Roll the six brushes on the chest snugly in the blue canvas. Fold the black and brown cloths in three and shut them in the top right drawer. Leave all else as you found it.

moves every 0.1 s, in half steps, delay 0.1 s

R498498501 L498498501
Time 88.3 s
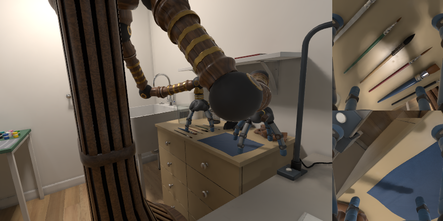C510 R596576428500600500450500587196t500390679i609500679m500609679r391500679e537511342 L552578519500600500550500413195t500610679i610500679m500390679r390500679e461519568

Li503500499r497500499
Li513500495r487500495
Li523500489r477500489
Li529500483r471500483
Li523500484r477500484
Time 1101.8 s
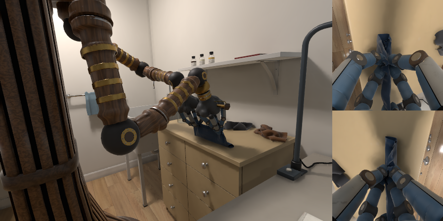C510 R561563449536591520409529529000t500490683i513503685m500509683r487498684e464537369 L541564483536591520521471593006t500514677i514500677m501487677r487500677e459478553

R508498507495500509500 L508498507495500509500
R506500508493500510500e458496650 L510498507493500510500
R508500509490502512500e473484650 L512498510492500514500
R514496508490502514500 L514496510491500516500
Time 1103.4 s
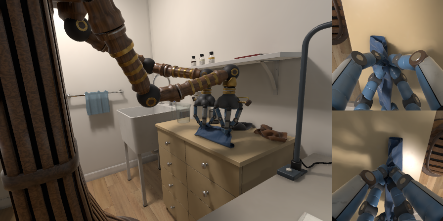C510 R575567457486599492404488526000t500490683i513503685m500509683r487498684e483512441 L554569491486599492525512596006t500514677i514500677m501488677r487500677e473474541

R513514506489500516500e558464517 L512514508491500516500
R512516508491500516500 L513514506491500516500
R510516507492500514500 L511514505494500515500
R509514505492500512500 L507514504494500513500
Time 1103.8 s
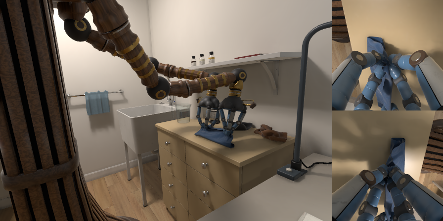C510 R577571458474596485406479528000t500490683i513503685m500509683r487498684e494505444 L556572492475596485523521595006t500514677i514500677m501487677r487500677e479474531

R505510504493500510500 L505512504495500511500
R503508503495500509500 L503510503495500509500
R504508501496500507500 L501506502496500507500
R502504501496500505500 L500504500499500504500
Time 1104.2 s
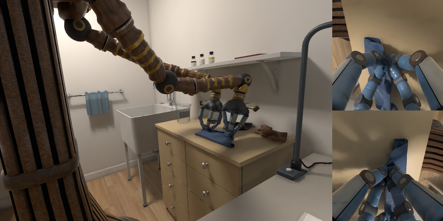C510 R579574459466592480408472529000t500490683i513503685m500509683r487498684e502500444 L558575493466592480521528594006t500514677i514500677m501488677r487500677e484474521

L498500499499500502500
R498498499
hold
hold
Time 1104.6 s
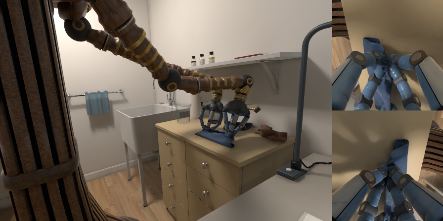C510 R579574459465591479409471529000t500490683i513503685m500509683r487498684e503499444 L558575493465591480521529594006t500514677i514500677m501488677r487500677e485474518

hold
hold
hold
hold
